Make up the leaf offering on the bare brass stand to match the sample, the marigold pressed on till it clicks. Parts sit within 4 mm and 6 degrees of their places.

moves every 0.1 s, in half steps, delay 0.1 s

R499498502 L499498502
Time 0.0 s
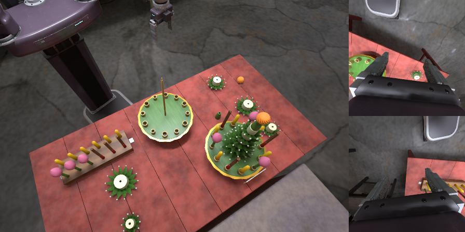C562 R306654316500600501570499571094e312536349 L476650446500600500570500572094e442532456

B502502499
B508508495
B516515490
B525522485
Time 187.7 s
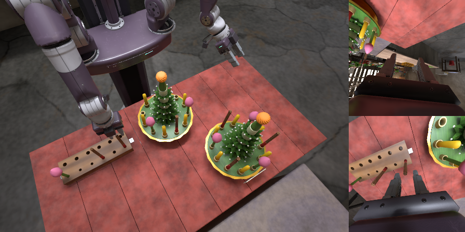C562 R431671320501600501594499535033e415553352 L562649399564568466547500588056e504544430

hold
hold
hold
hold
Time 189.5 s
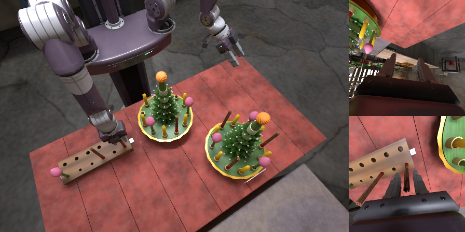C562 R430687319500600500594500535033e419565343 L562649399564568466547500588056e504544430

hold
R499500502
R499496502
R499476502
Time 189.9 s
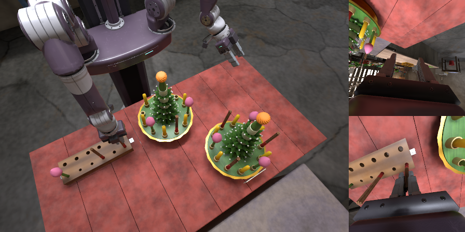C562 R430687319500600500594500535012e419565343 L562649399564568466547500588056e504544430

R497454501
R497436501
R501426504
R511422524
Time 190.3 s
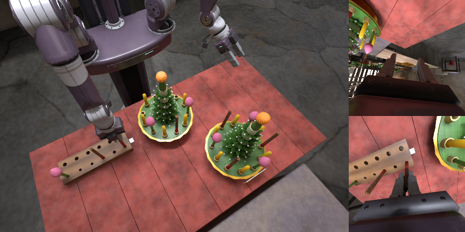C562 R430679319500600500594500535012e417559347 L562649399564568466547500588056e504544430

R523426547500498500500e500446561
R533430563e503448566
R538436573502496501500
R541440578
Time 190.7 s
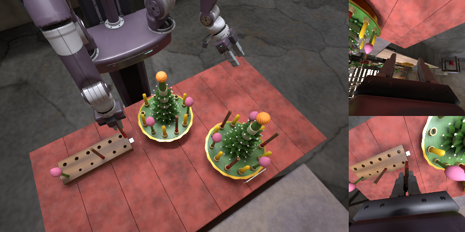C562 R435662328500600499593500536012e416546361 L562649399564568466547500588056e505543430

R543440578503498499500
R545440579503498499500
R547442579
R549444578
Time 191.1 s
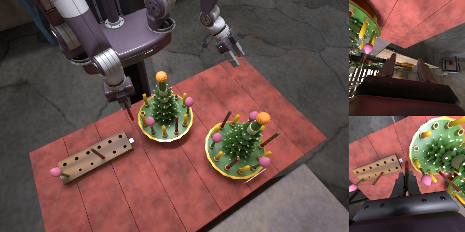C562 R444650344499600499593501538012e414538377 L562649399564568466547500588056e505544430

R549446578504502499500
R553450577
R558456577503502499500
R567466573503502499500
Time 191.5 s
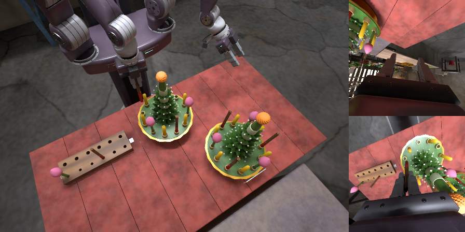C562 R455638361499600499593501537012e411534387 L562649399564568466547500588056e505544430

R578480566
R586500552503502499500
R590520541503502497500
R589540530503502497500
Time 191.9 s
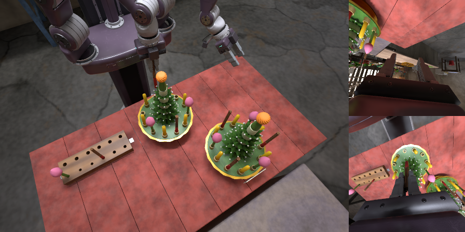C562 R472634374499600499593502536012e419536390 L562649399564568466547500588056e505543430

R581558521
R560572515
R541578511
R521566507
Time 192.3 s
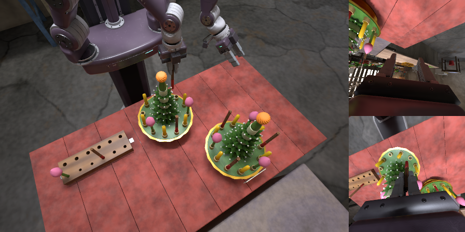C562 R488643379499600500594501535012e436545390 L562649399564568466547500588056e505544430

R508546502
R500524500
R498508499
hold
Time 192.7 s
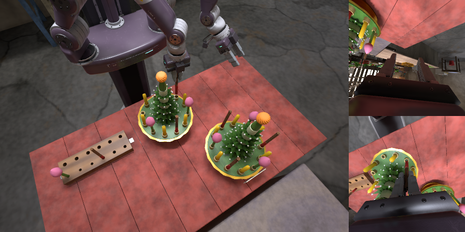C562 R492656380500600500594500535012e443550389 L562649399564568466547500588056e505543430

hold
hold
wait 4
R496512501
R494526500
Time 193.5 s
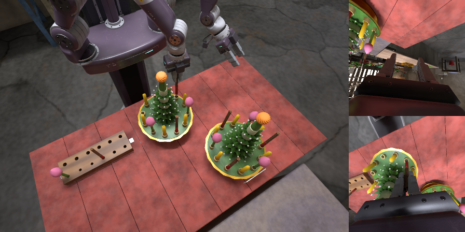C562 R492657380500600500594500535012e443550389 L562649399564568466547500588056e505543430

R494530498
R496526499
R497526501
R497526501
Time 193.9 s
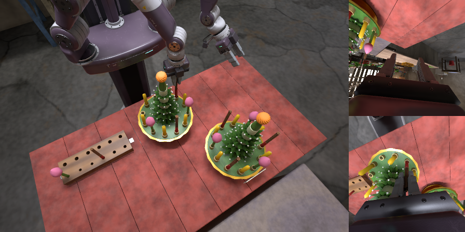C562 R492663380500600500594500535012e446553388 L562649399564568466547500588056e505543430

R497522501
R497518501
hold
hold
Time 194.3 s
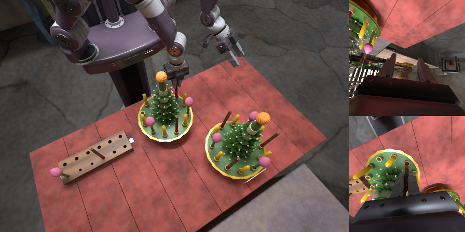C562 R492668380500600500594500535012e449556388 L562649399564568466547500588056e505543430

R498500499500500500519
hold
hold
R496498501
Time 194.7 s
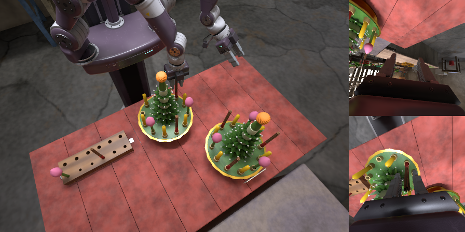C562 R492668380500600500594500535031e449557388 L562649399564568466547500588056e505544430

R496494501
R497474501
R497450501
R497424501
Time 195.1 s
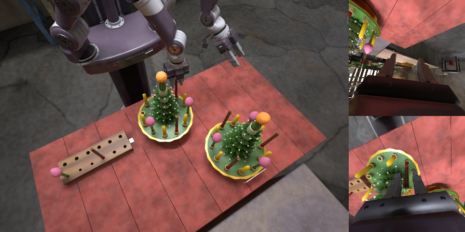C562 R492666380500600500594500535031e448555388 L562649399564568466547500588056e505543430

R489410501
R455430496494494498500
R417460491490486497500
R399484481490482497500
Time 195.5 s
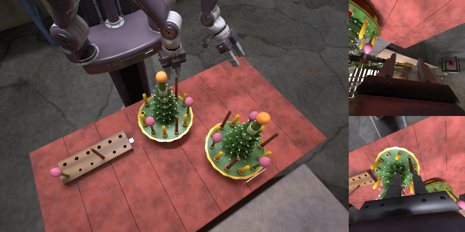C562 R486649379501600497592500538031e437546390 L563649399564568466547500588056e505543430

R396498470492484498500
R400508456497488501500
R407514444499492502500
R414518432501494503500
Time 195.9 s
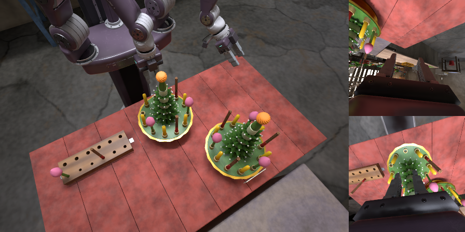C562 R467649373504600494588499547031e422539389 L562649399564568465547500588056e505544430

R420518427501496504500
R421520423501498504500
R424520420
R427522419499498504500
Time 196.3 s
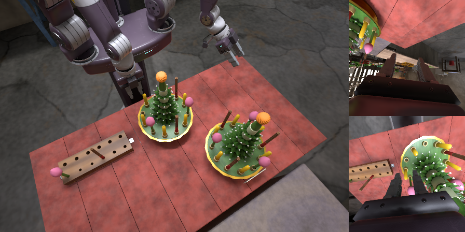C562 R448654356503600497587499550031e416538382 L562649399564568465547500588056e505544430

R427524419
R427522419499500504500
R427522417499500504500
R429524417501500504500
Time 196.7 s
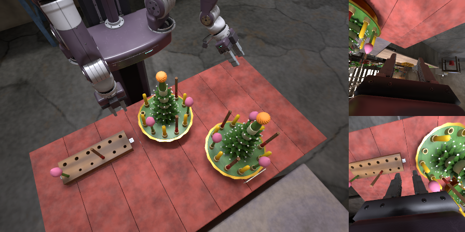C562 R433659338502600498586499551031e412541371 L562649399564568465547500588056e505544430

R429524417
R429524417
R429526419499502504500
R432528422
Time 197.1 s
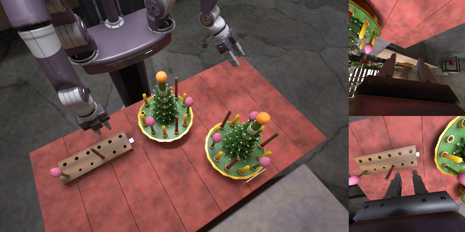C562 R419664320502600500586499551031e407547357 L562649399564568466547500588056e505544430

R438528428499500504500
R455526448
R470522468
R484512485
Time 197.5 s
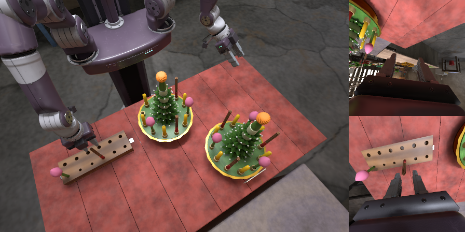C562 R408670307501600500586499550031e402554346 L562649399564568466547500588056e505544430

hold
hold
R499498502500500500500
hold
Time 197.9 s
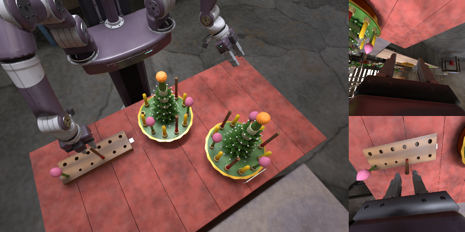C562 R406671306500600500586500550031e401556344 L562649399564568466547500588056e505543430

hold
hold
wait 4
R499520502
R499542502
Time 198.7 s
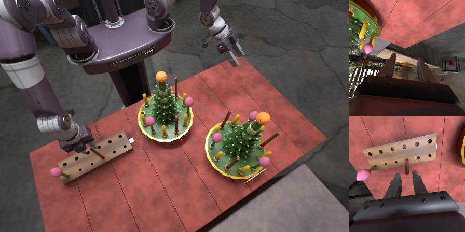C562 R406671306500600500586500550031e401556344 L562649399564568466547500588056e505543430

R499554502
R499554502
R499548502
R499538502
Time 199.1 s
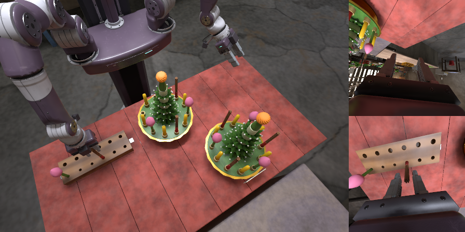C562 R407682306500600500586500550031e402563338 L562649399564568466547500588056e505544430

R499520502
hold
R499498502
R499498502500500500469
